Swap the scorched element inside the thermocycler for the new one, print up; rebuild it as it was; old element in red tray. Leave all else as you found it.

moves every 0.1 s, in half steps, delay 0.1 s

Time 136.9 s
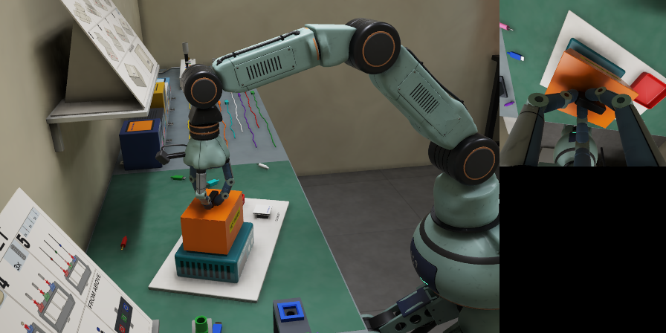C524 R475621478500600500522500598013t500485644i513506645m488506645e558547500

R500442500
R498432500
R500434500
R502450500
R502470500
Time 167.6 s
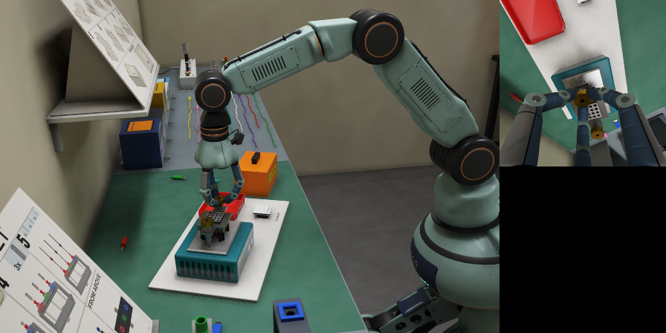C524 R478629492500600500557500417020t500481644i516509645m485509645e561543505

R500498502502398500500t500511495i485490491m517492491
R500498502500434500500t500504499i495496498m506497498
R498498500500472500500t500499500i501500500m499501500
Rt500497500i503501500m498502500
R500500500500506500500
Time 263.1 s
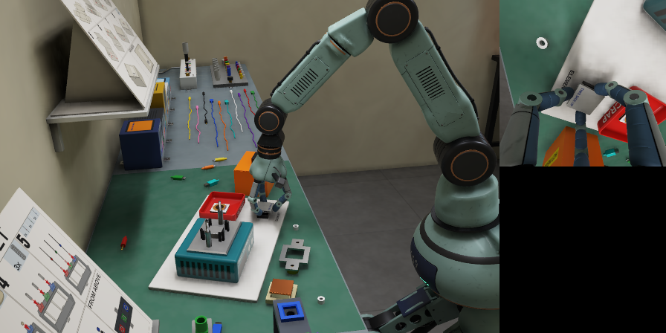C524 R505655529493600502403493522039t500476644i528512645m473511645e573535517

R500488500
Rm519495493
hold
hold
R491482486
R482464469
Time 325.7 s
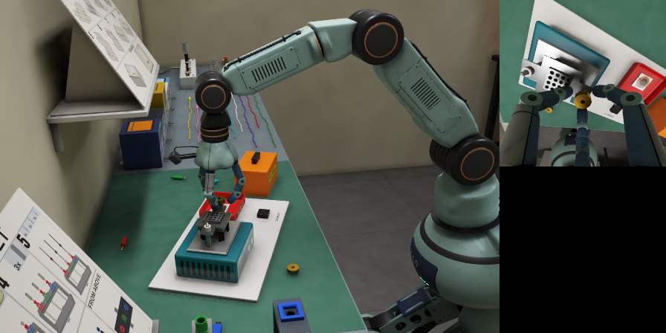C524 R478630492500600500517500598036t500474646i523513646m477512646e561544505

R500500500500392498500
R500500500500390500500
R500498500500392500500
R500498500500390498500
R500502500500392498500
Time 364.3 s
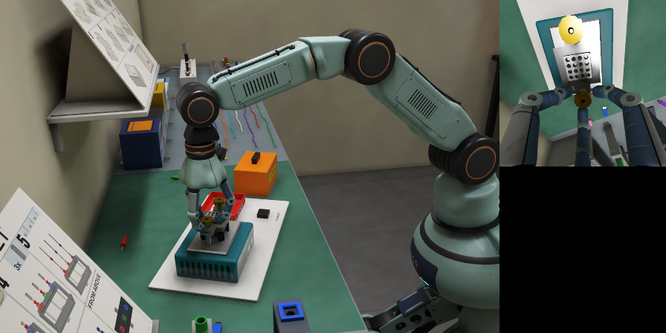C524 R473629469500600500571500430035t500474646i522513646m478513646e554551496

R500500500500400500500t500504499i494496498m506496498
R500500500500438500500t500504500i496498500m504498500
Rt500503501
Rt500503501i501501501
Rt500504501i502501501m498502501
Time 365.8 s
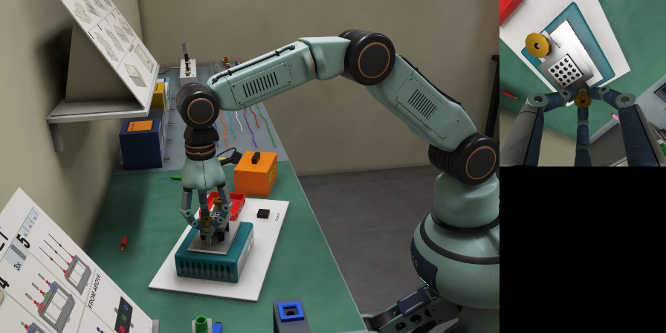C524 R473630469500600500512500401021t500481646i517509646m484509646e554552496

R500500500498612502500
R500498500498608502500
R502498500500608500500
R500500500500610498500
R500500500500610500500
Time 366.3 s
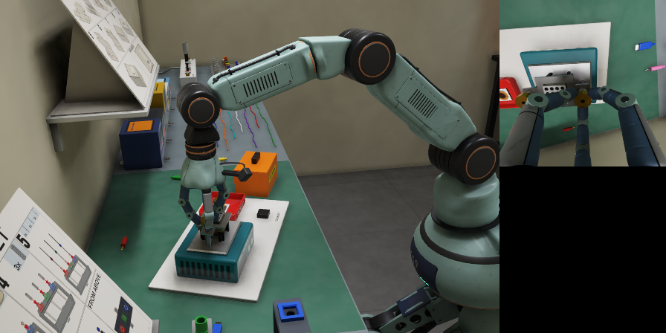C524 R473630469500600500421500438021t500481646i516509646m484509646e555551496

R500500500500610502500
R500500500498608500500
R500500500498608500500
R500500500500610500500t500509496i488493494m511491493
R500498500500608500500
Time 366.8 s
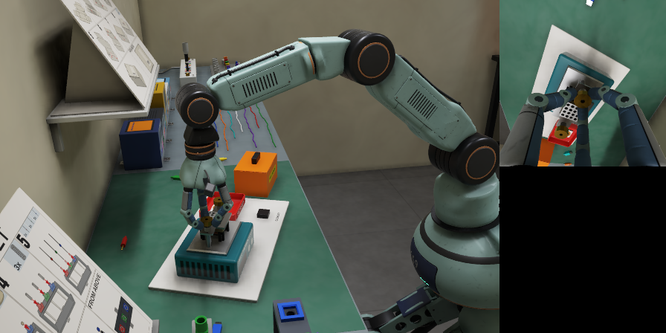C524 R473630469501600500407500536021t500481646i516509646m484509646e554552496

R500500500500608500500
R500500500500610502500
R500498500500606502500
R500498500500608500500
R500500500500608500500
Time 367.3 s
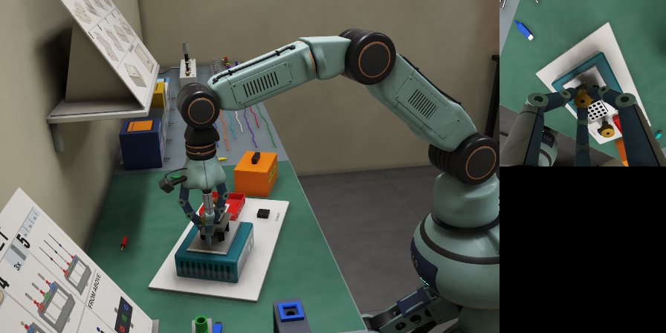C524 R473630469500600500484500599021t500481646i516509646m484509646e555551496

R500500500500610500500
R500498500500600500500t500507497i491495496m509494496
R500500500500566500500t500502499i497498499m503498499
R500500500500528500500t500499500i501501500m499501500
Rt500497500i503502500m497501500
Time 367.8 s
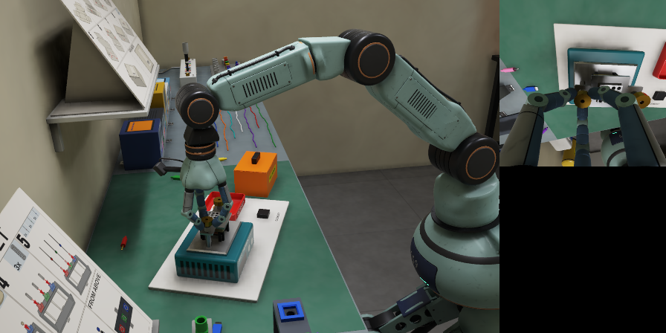C524 R473630469501600500567499574022t500481646i517509646m484509646e554552496

R498500500500492500500t500495500i504503500m496502500
R500500500500454500500
R500500500500414500500m497501500
R500500500500392500500i502501500m498502500
R500500500500390500500t500499500i501501500m498502500
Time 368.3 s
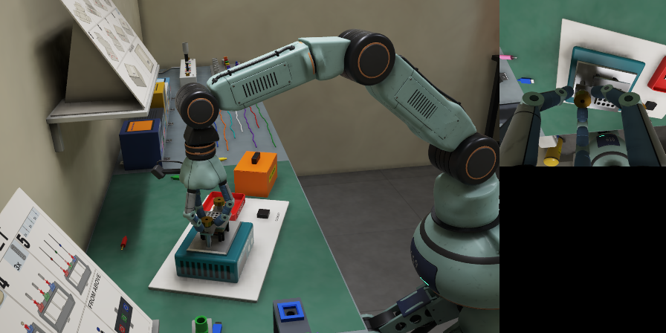C524 R473630469500600500542500591032t500475646i521511646m480511646e554552496

R500500500500392500500i501501500
R500500500500392500500
R500500500500390500500
R500500500500392500500
R500500500500390500500
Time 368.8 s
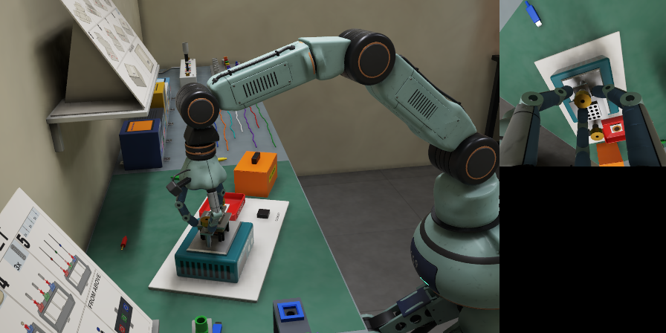C524 R473630469500600500442500582035t500474646i522512646m478513646e554552496

R500500500500392500500
R500500500500390500500
R500500500502392500500
R500500500502390500500
R500500500500392498500
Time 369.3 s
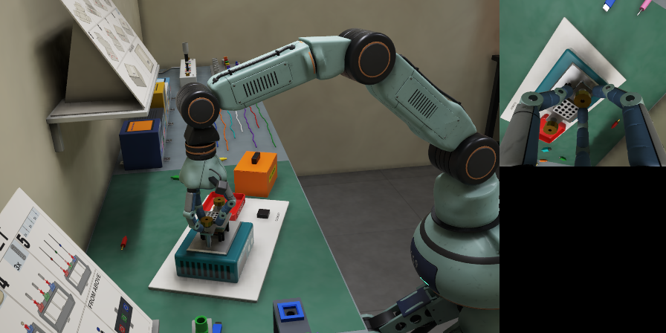C524 R473630469500600500400500491035t500474646i522512646m478513646e555551496

R500500500500392498500
R500500500500390500500
R500500500500392500500
R500500500500392500500
R500500500502390500500
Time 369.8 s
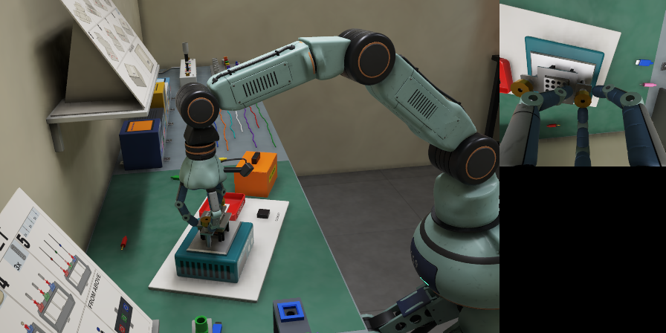C524 R473630469500600500457500410035t500474646i522512646m478513646e554552496

R500500500502390500500
R500500500500390500500
R500500500500392500500
R500500500500392500500
R500500500500390500500t500505500i496498500m504497500
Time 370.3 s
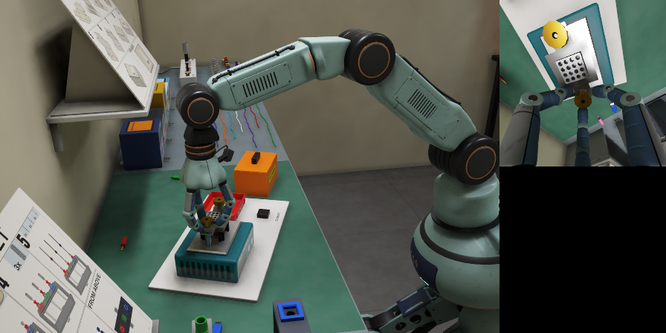C524 R473630469500600500556500417035t500474646i522513646m478513646e554552496

R500500500500392500500m508495500
R500500500500400500500m504498500
R500500500500438500500t500505500i496498500m504498500
R500500500500476500500i496498500m500501500
Rt500502500
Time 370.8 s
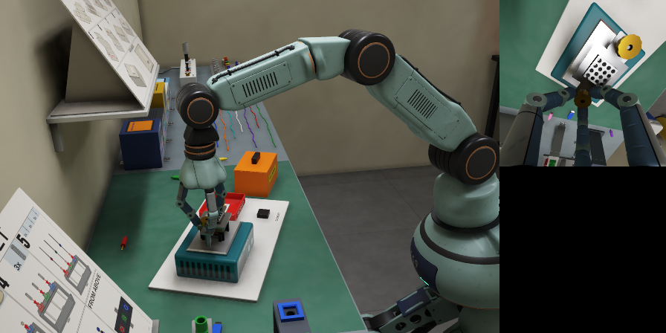C524 R473630469501600500600499491025t500480646i518510646m482510647e554552496

Rt500502499i497498499m504498498
R500500500500508500500t500506497i493496496m510494495
R500500500500546500500t500508496i491494495m512493494
R500500500500588500500m510494495
R500500500500604500500i490495495m510493495
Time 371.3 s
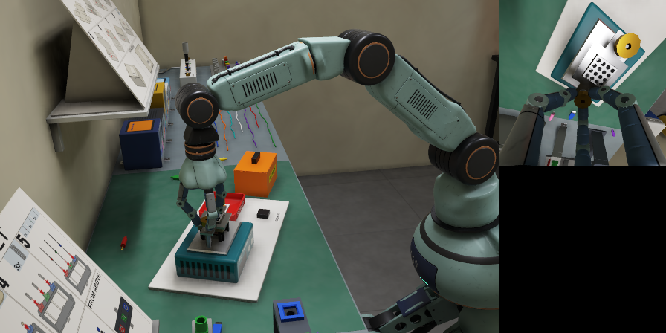C524 R473630469501600500598499478022t500481646i517509646m484510646e554552496

R500498500500610500500t500508497i489495495m510492495
R500498500500608500500t500509496i487495494m512491494
R500500500500608500500t500510495i486494493m513491493
R500500500500610500500m512491493
R500500500500608500500
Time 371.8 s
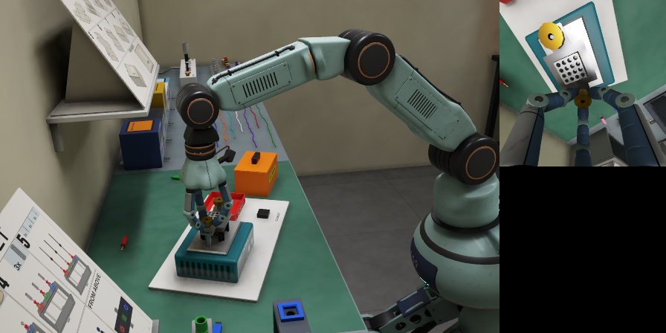C524 R473630469500600500533500405021t500482646i517509646m484510646e554552496

R500498500500608500500
R500498500500608500500
R500500500500608500500
R500498500500608500500
R500498500500610502500
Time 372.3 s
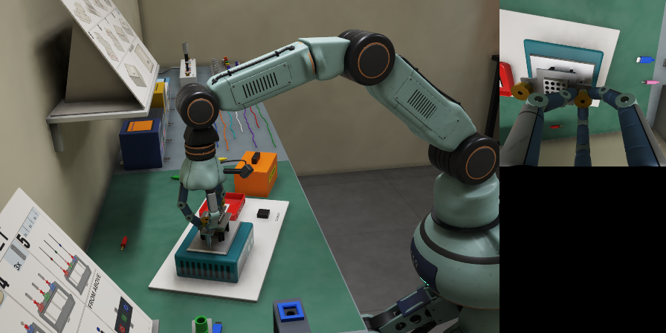C524 R473630469500600500436501423021t500482646i516509646m484510646e554552496

R500500500500608502500
R500498500498608500500
R500498500498608500500
R500500500500608500500i486495493m512490493
R500498500500608500500
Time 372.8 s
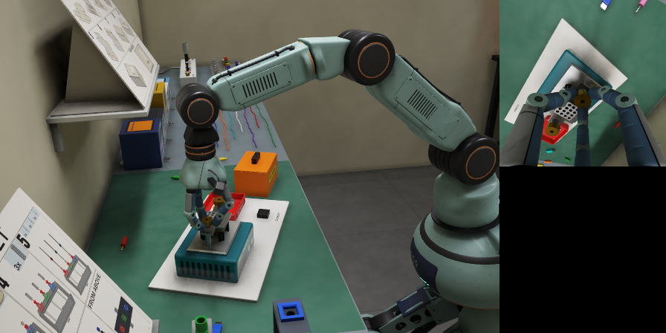C524 R473630469500600500401500516021t500481646i516509646m484509646e554552496

R500498500500608500500
R500500500500608500500
R500498500500610502500
R500498500500608502500
R500498500500610500500
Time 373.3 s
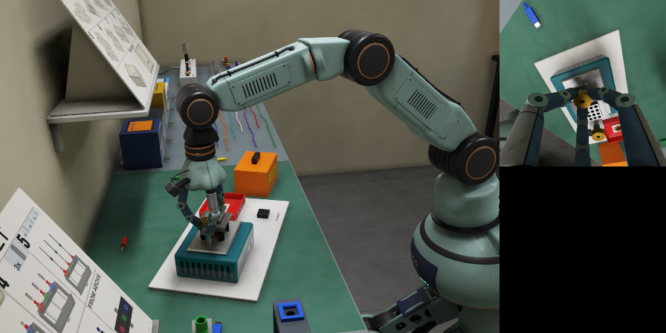C524 R473630469500600500463500593021t500481646i516509646m484509646e554552496

R500500500500610500500
R500500500500610500500
R500498500500602502500t500508497i491495495m510493495
R500498500500566502500t500503499i497498499m503498499
R500498500500526500500t500499500i501501500m499500500
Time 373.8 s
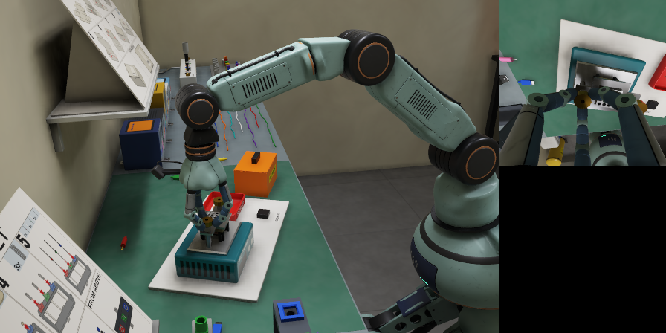C524 R473630469500600500560500580021t500482646i516509646m483509646e554552496

R500500500500506500500t500497500i502502500m497501500
R500500500500494500500t500495500i504503500m496502500
R500500500500454500500
R500500500500412500500m497502500
R500500500500394500500t500498500i502501500
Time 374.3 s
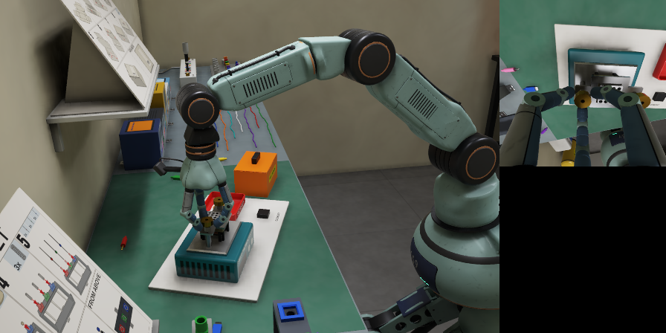C524 R473630469500600500557500582030t500477646i520512646m480511646e554552496

R502500500500392500500i502501500m498501500
R500502500500392500500m499501500
R500500500502390500500t500499500
R500500500502390498500
R500500500500392498500
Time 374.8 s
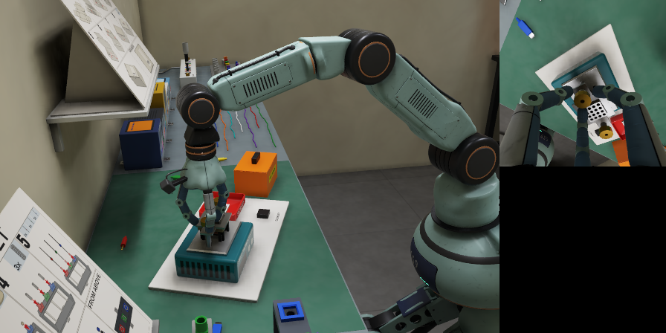C524 R473630469500600500460500592035t500475646i522513646m478512646e555551496

R500500500500390500500
R500500500500392500500
R500500500500392500500
R500500500500392500500
R500500500500390500500
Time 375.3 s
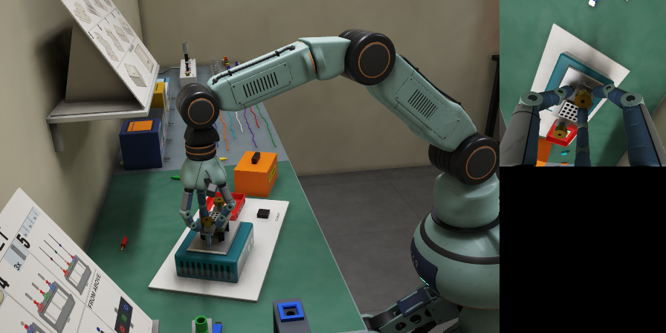C524 R473630469500600500401500513036t500474646i522513646m478513646e554552496

R500500500500390500500
R500500500502390500500
R500500500502390500500
R500500500500392498500
R500500500500390498500
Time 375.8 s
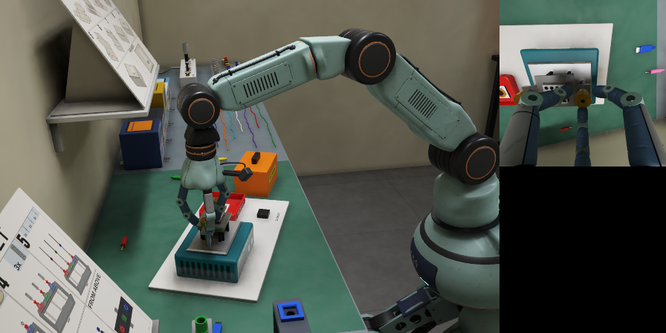C524 R473630469500600500439500421036t500474646i522513646m478513646e555551496

R500500500500392500500
R500500500500390502500
R500500500500394500500
R500500500502392500500
R500500500502392500500
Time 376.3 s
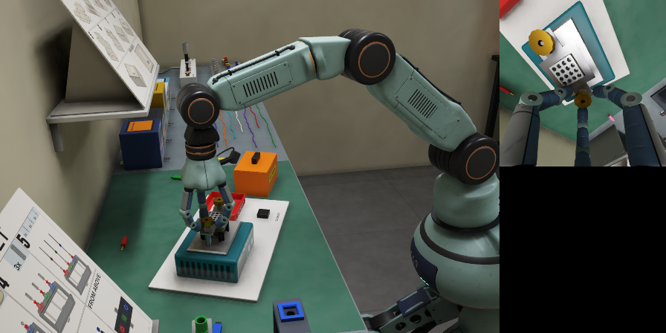C524 R473630469500600500538500408036t500474646i522513646m478513646e554552496

R500500500500392500500t500505500i496497500m504498500
R500500500500390500500t500509500i492495500
R500500500500396500500t500504500i495497500m504498500
R500500500500436500500t500504500i496498500m504498500
R500500500500478500500t500499500i501500500m504498500
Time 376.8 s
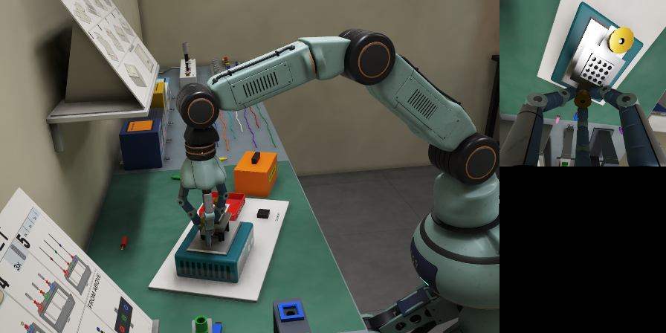C524 R473630469500600500599500484025t500480647i517510647m481511646e554552496

Ri500499500m502499500
Rt500504498i494496497m505497497
R500500500500508500500t500507497i491495496m508496496
R500500500500546500500t500506498i493496497m506497497
R500500500500588500500t500506498i493496497m507496497
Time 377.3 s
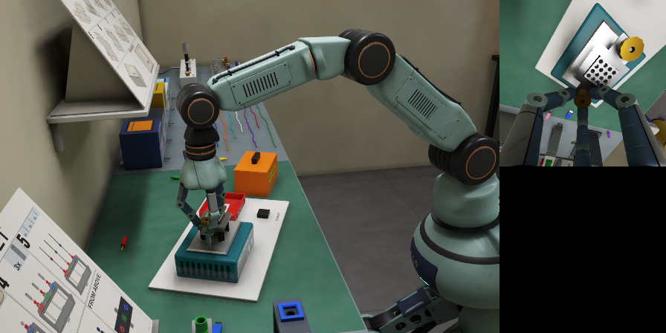C524 R473630469500600500600500491023t500480646i517510646m483510646e554552496

R500500500500606500500t500506498i491496496m508494496
R500500500500610500500t500507497i489495495m509493495
R500500500500608500500t500508496i488494494m510492494
R500500500500608500500t500509496i486494494m511491494
R500500500500608500500t500510496i485494493m512491493
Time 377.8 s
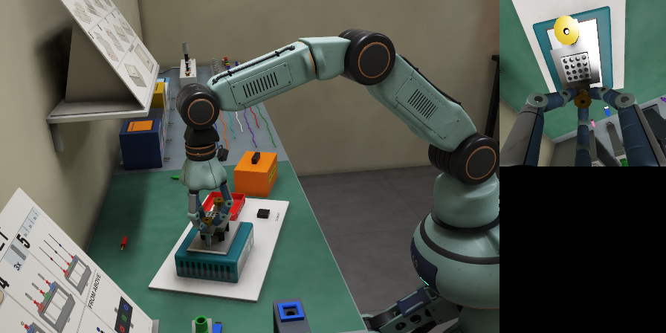C524 R473630469500600500551500414022t500481646i516509646m484510646e554552496

R500498500500608500500
R500498500500608500500i486494493
R500500500500608502500
R500500500500610502500
R500498500498608500500
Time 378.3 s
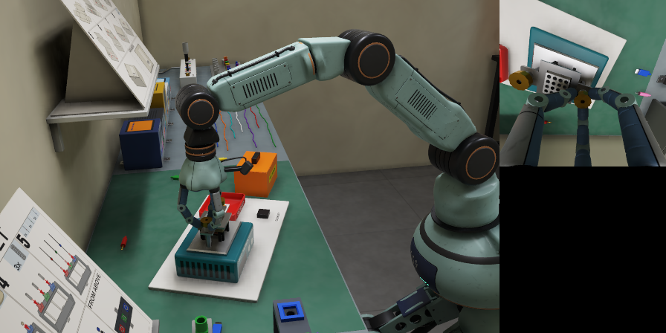C524 R473630469500600501452501412021t500482646i516509646m484510646e554552496

R500500500498610500500
R500500500500610500500
R500498500500608500500
R500498500500608500500
R500500502500610502500
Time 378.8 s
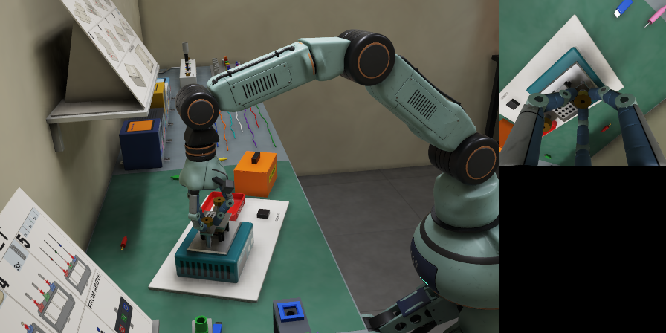C524 R473630469501600500400501495021t500482646i516509646m484510646e554552496

R500500500500610502500
R500498500500608500500
R500500500498608500500
R500500500500610502500
R500498500500610500500
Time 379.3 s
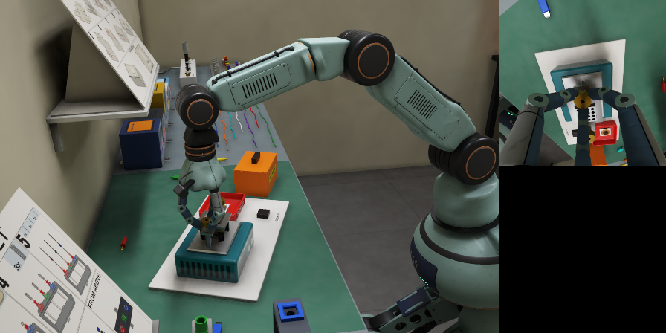C524 R473630469500600500445500583021t500482646i516509646m484510646e554552496

R500500500500608500500
R500500500500608500500
R502498500500608500500i485495493m511491494
R500500500500602500500t500507497i489496495m508493496
R500500500500566500500t500503499i496499499m503498499
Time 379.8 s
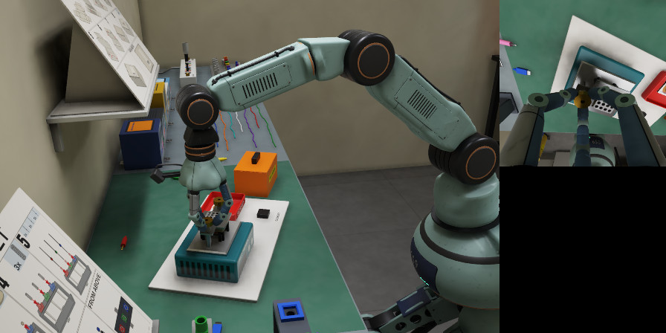C524 R473630469501600500544500590021t500482646i516509646m484510646e554552496

R502498500500528500500t500499500i501500500m499501500
R500500500500508500500t500497500i503501500m498502500
R500500500500494500500t500495500i504502500m496502500
R500500500500454500500t500494500i505503500m495503500
R500500500500412500500m496502500
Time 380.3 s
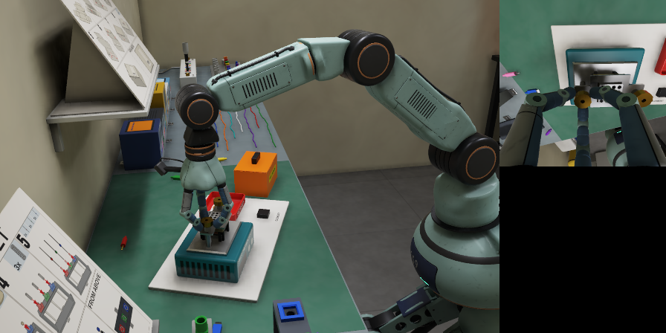C524 R473630469501600500568500574027t500478646i518510646m481511646e554552496

R500500500500394500500t500498500
R500500500500390500500
R500500500500390500500
R500500500500390500500
R500500500500390500500
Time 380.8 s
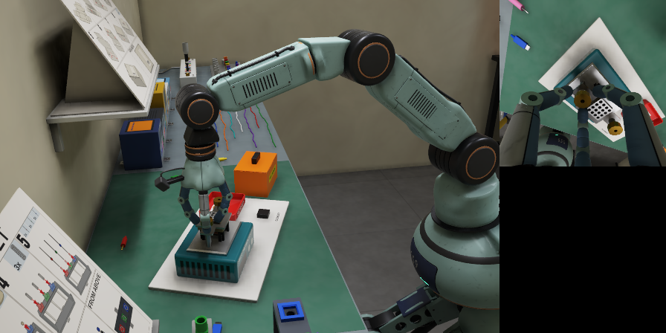C524 R473630469500600500480500598036t500474646i522513646m478513646e554552496

R500500500500392500500
R500500500500390500500
R500500500500388500500
R500500500500390500500
R500500500500390500500
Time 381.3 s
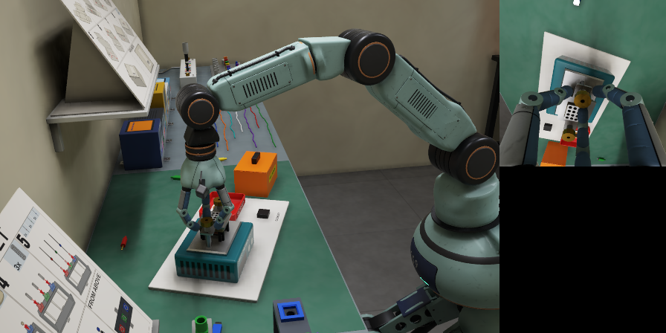C524 R473630469500600500405500532036t500474646i522513646m478513646e554552496

R500500500502390500500
R500500500502392500500
R500500500500390500500
R500500500500390498500
R500500500502390500500
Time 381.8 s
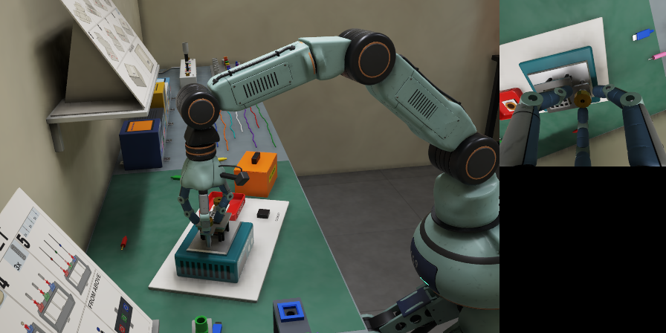C524 R473630469500600500424500435036t500474646i522513646m478513646e554551496

R500500500500390500500
R502500500500390500500
R500502500500390500500
R500500500502390500500
R500500500502390500500
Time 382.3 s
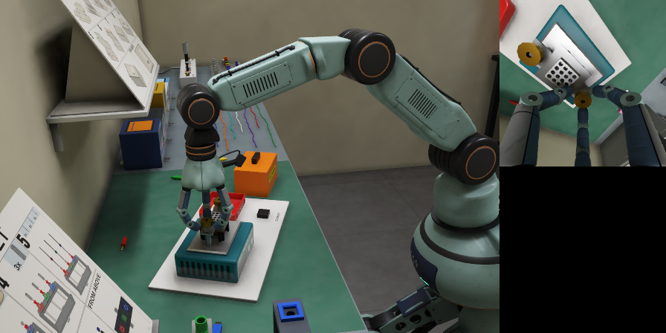C524 R473630469500600500518500402036t500474646i522513646m478513646e554551496

R500500500500392500500
R500500500500390500500t500505500i496498500m504497500
R500500500500392500500m508495500
R500500500500400500500i496498500m504498500
R500500500502438500500t500505500i496498500m504498500
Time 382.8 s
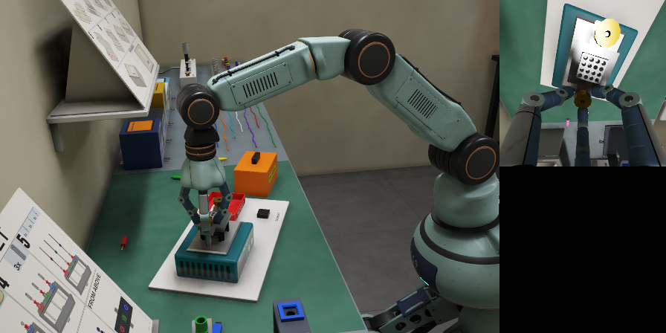C524 R473630469500600500594500466030t500477646i520512647m480511646e554552496

R500500500502478500500i496498500m500501500
R500500500500496500500t500502500i498499500m501500500
Rt500503498i496497497m506497497
Rt500506496i492495495m511494495
R500500500500508500500t500507496i491494495m511493494
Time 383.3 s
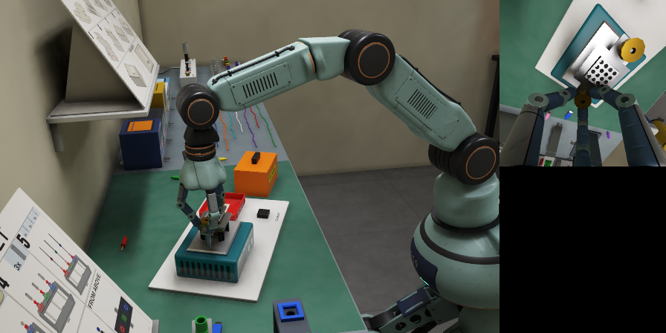C524 R473630469500600500600500493024t500480647i517510647m482510647e554552496

R500498500500546500500i491495496m510494495
R500498500500584500500m510494495
R500498500500602500500t500507497
R500498500500606500500t500508497i488495495m511492495
R500498500500608500500t500509496i487495494m512491494
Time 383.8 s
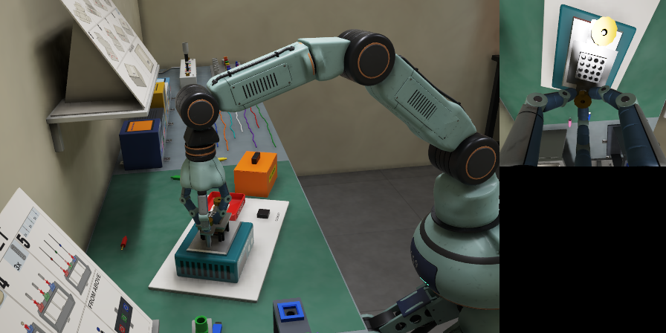C524 R473630469500600500583500444022t500481646i517509646m484510646e554552496

R500498500500608502500t500510496i486494493m512491493
R500498500500608502500
R500498500498608500500i486495493
R500500500498606500500
R500498500500606500500
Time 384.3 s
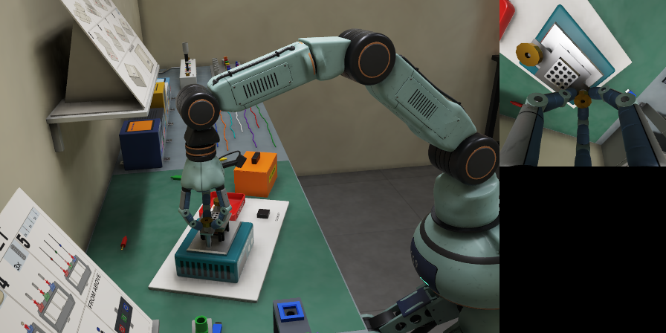C524 R473630469500600500495500400021t500481646i517509646m485510646e554552496

R500498500500608500500
R500500500500606500500
R500498500500606500500m511490494
R500498500498604500500
R500498500498604502500
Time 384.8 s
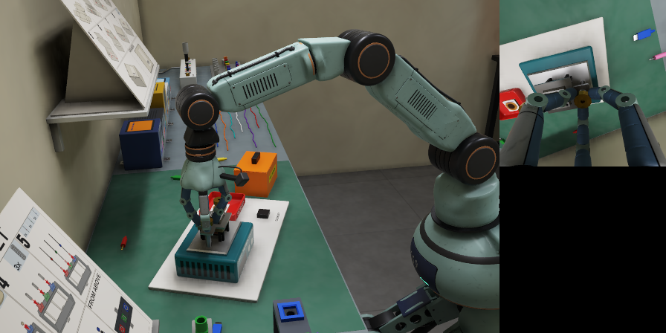C524 R473630469500600501412501452021t500481646i517509646m484510646e554552496

R500498500500606500500
R500500500500608500500
R500500500500606500500
R502498500500604500500
R500498500500606500500
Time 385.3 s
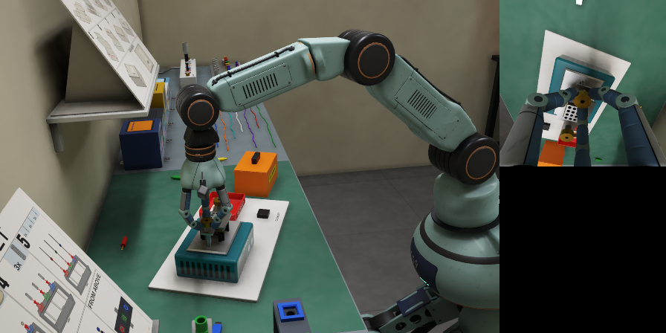C524 R473630469500600500412500548021t500481646i516509645m484509646e554552496

R500498500500608502500
R500498500500606502500
R500498500500608500500
R500500500500606500500
R500500500500606502500i487495495m513490493
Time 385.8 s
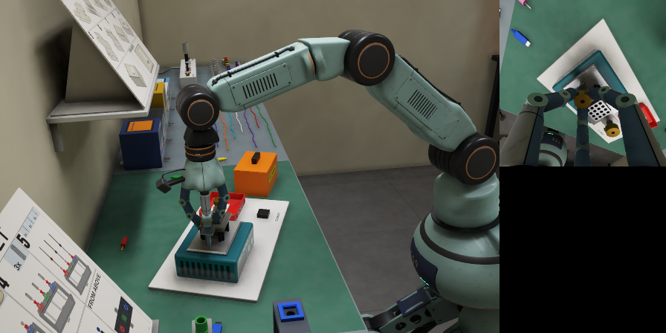C524 R473630469501600500494500600021t500481646i516509645m484509646e554552496

R500498500500600502500
R500498500500564500500
hold
R500500500500504500500i486498494m511488493
hold
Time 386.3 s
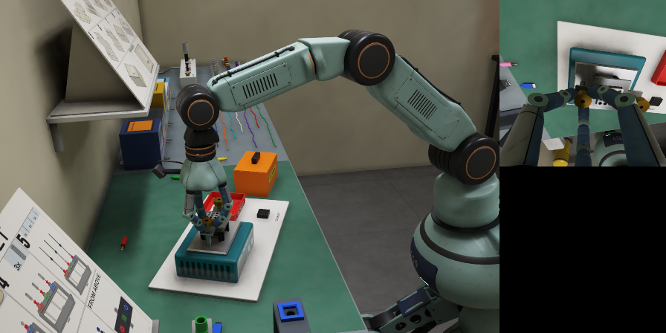C524 R473630469500600500558499581021t500481646i517508646m485511646e554552496

hold
R500500500500496500500t500507497i489498495m509491495
R500500500500492500500t500502499i496499499m503497499
Rt500499500i501500500m499501500
R500496500500498500500t500497500i503501500m497502500
